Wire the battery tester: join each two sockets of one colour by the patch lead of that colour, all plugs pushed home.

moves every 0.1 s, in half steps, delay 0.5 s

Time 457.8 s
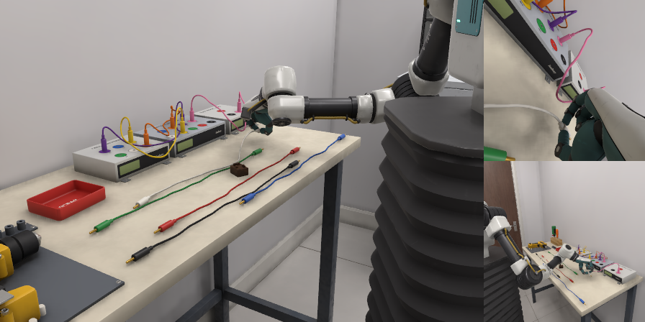C520 R510590565520589542437479575001t517535606i519557608m507545562r489543556l478542551e596558515

R449472472497524534500
R449474472497524534500
R449474472497526534500
R448476472497526534500
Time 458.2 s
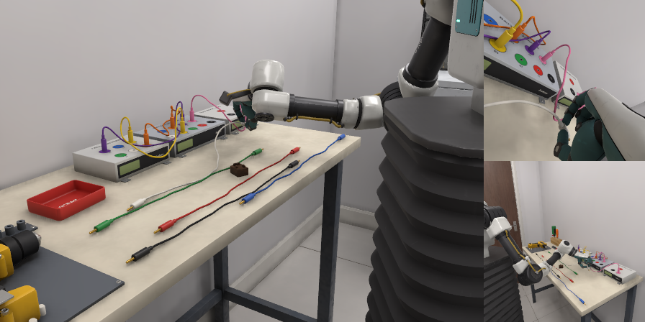C520 R500584560506593537457469585001t518535606i519557608m507545562r489543556l478542551e586562508

R447476474497526534500
R445478473497524534500
R445480475497524534500
R447482475495524534500
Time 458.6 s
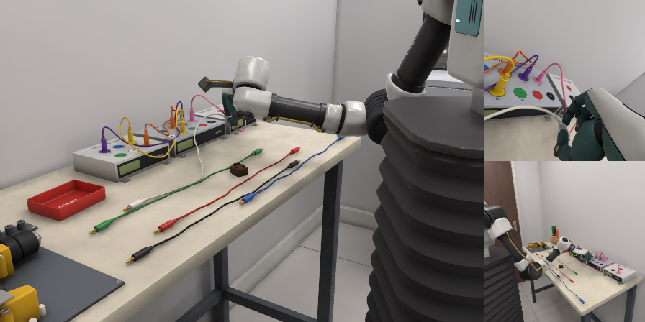C520 R489579555491593535480464591001t518535606i519557608m507545562r489543556l478542551e576564500

R446484477495526534500
R448486478497526534500
R451490481498526532500
R454494486497526534500
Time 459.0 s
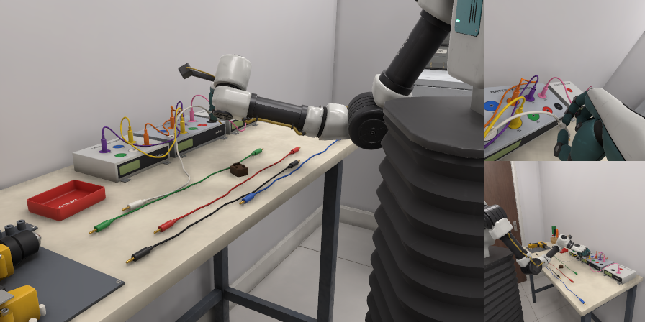C520 R478575550475590536505464593001t518535606i519557608m507545562r489543556l478542551e564563492

R459496491495526534500
R465502493495526534500
R470504496497524534500t501510495i501491495
R476506498497524534500
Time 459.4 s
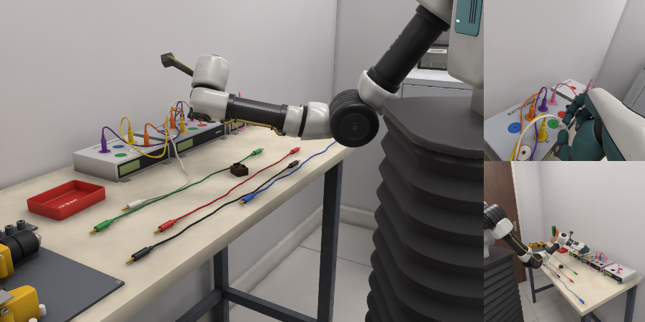C520 R467573546462584539528470591001t518535606i519557608m507545562r489543556l478542551e553560485

R482508499497524534500
R487506501496524532500
R496504501498516522500
R500498500499508510500
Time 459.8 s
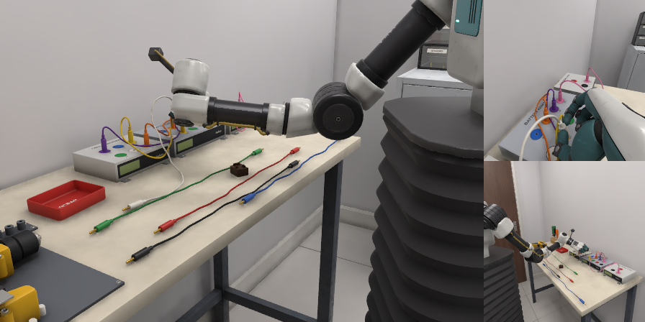C520 R458572544452575545549481585001t518535606i519557608m507545562r489543556l478542551e545555482

hold
hold
hold
hold
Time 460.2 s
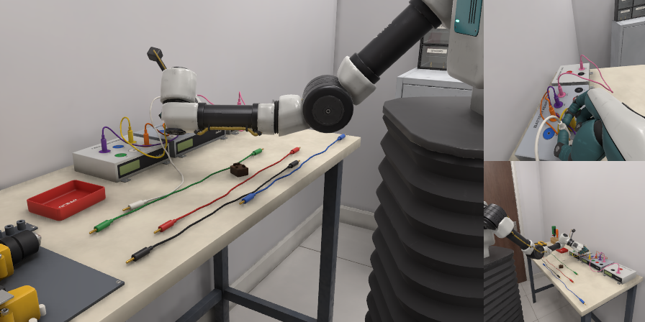C520 R453574545444564552565496576001t517535606i519557608m507545562r489543556l478542551e540551480

hold
R505496497
hold
hold
R502496499
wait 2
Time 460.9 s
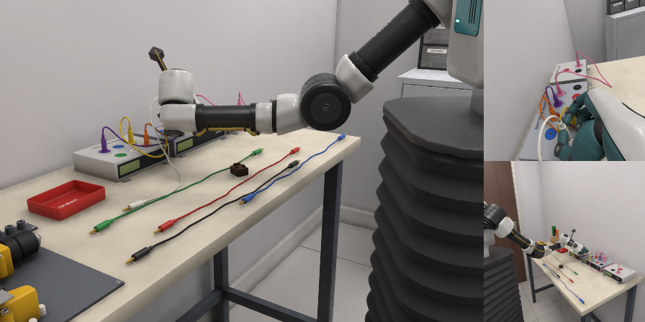C520 R453574545443562554568499573001t517535606i519557608m507545562r489543556l478542551e539551480

R503502497501506502500
R503510495503510503500
R504516493503512505500
R504516493503512505500
R505514497
R502508501
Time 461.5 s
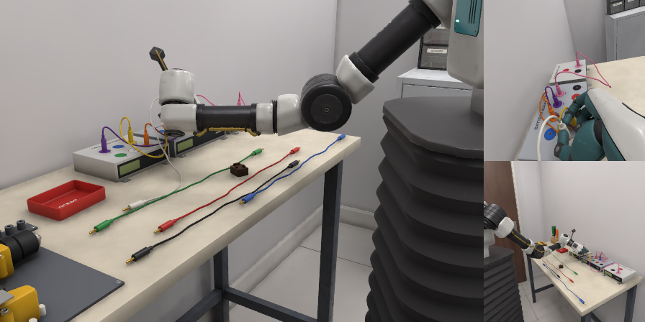C520 R453574545443562554568499573001t517535606i519557608m507545562r489543556l478542551e539551480

R502506501
R502506499
hold
hold
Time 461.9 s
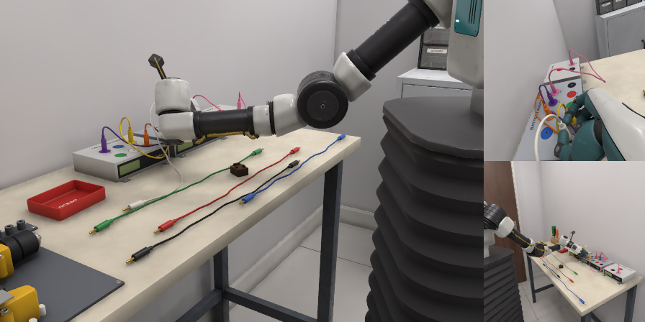C520 R454578544446559560574500567001t517535606i519557608m507545562r489543556l478542551e537549479

Rt501512494i502489493
Rt501514493i502487492
Rt501515492i501486491
R502498499t501517490i500484490
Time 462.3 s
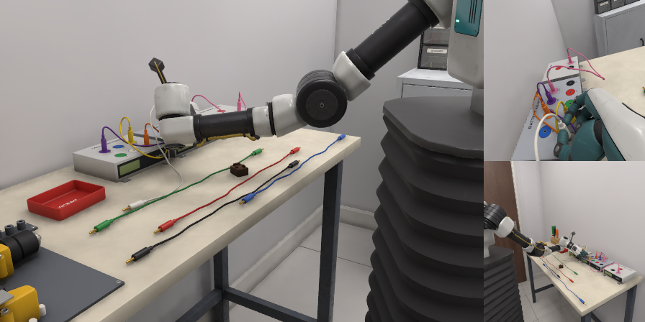C520 R454580545446559560574500567001t518535606i519557608m507545562r489543556l478542551e537549479

Rt502519488i503482488
Rt502520487i504482487
Rt503527481i505476481m500500501
Rt504528480i506475480
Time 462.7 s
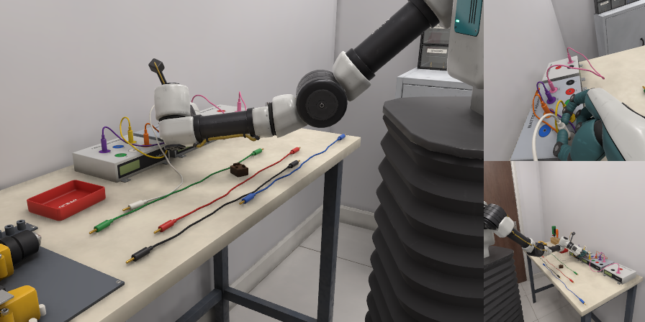C520 R453580545446559560574500567001t518535606i521556608m507545562r489543556l478542551e537549479

R503502497t504528479i506475479
R503506497501500498500t504529478
R503508497
R502512499
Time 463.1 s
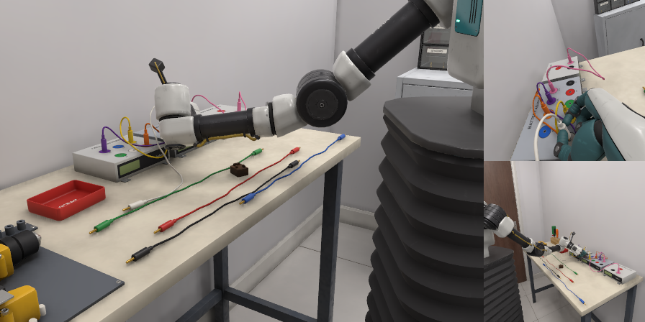C520 R454580545446559560574500567001t518534607i518556608m507545562r489543556l478542551e537549479

R502510499
R505512497
R503514497
R502512499
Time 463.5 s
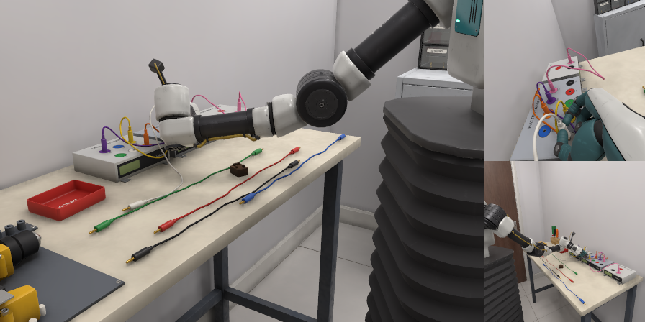C520 R454580545446559560574499567001t518535607i519557608m507545563r489543556l478542551e537549479

hold
hold
hold
hold
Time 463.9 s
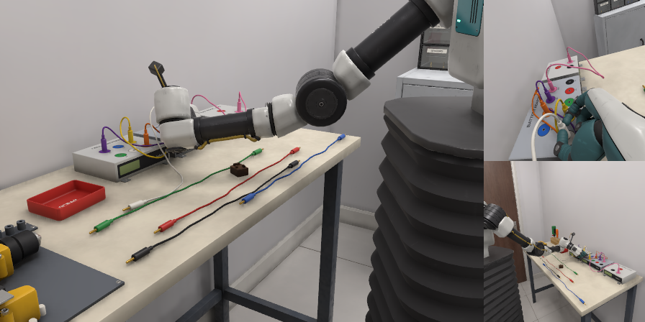C520 R454581545446559560574499567001t518535607i519557608m507545563r489543556l478542551e536548479

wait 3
R502502501t501527480i506476482r500499501l500500501
R502500499t499517489i503486491m500499504r500498504l500500503
R501498498t497503497i500500498m500499508r500498507l501498506
R501496498t497498499i500505500m499500508r500498508l501498505
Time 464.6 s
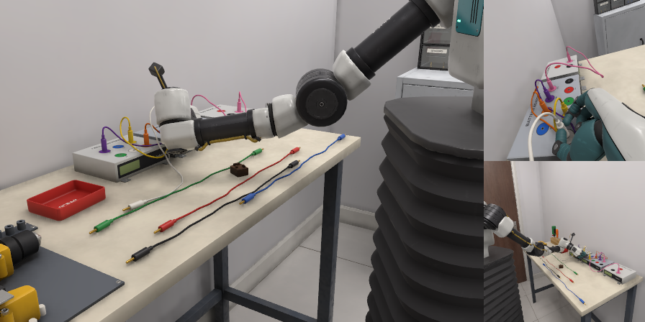C520 R454582544446559560574499567001t521535607i519556608m507545563r489543556l478542551e536548479

R500490500t497497499i500505500m499500506
R502482501499500502500t498497500i499505501m500499504l500500502
R501478502i499501500m500500502r500500502
R501478502m500500501l500500502
R499478502i500499500
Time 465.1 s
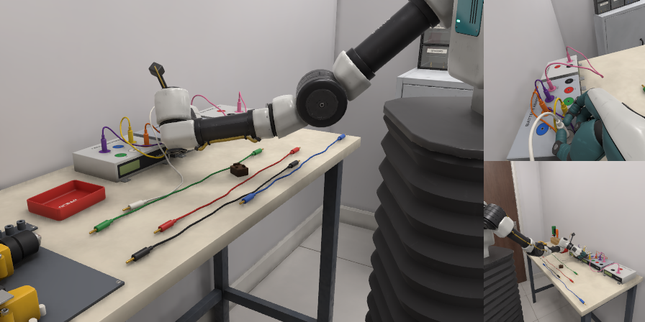C520 R454582544446559560574499567000t520535607i519557608m507544567r490541560l478541554e537548479

R498480501t501501500
R500486500l501499501
R500490500
hold
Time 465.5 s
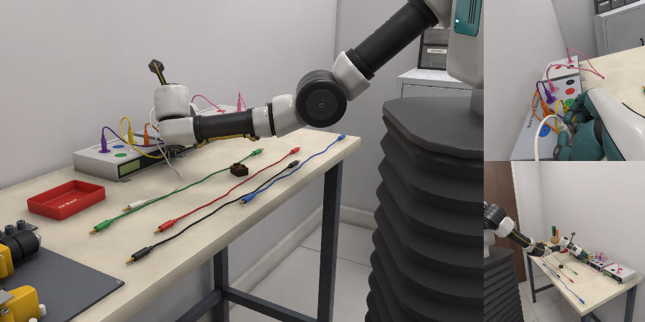C520 R454580545446559560574500567006t517532606i518562608m506543574r490540565l478540558e537549479

hold
hold
R505498497t500504500i501495500
hold
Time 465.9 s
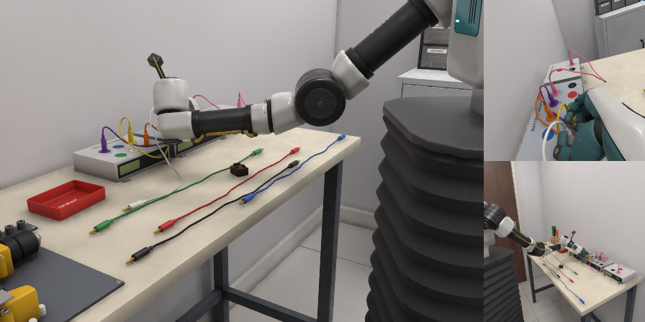C520 R453577545446559560574500567005t517533606i518562608m506544574r490540566l478539559e536548479

Ri501495500
Rt500497500i501495500
R502498499i500495500
R503500497i500495499
R503506497i500498499
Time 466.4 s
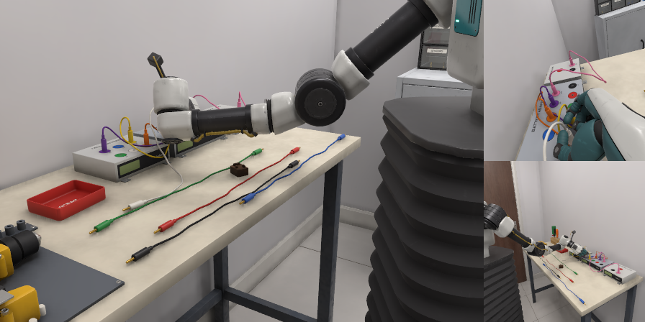C520 R453577546446559560574500567002t518535606i518559608m506544574r490540566l479539560e536548480

R503510495t500503499i500498498r500500499l500500499
R503510497498500499500t500505498i501497498m500500497r500500497l500500498
R503512497l501500497
R503516497t500504498i501496499m500500497r500500497
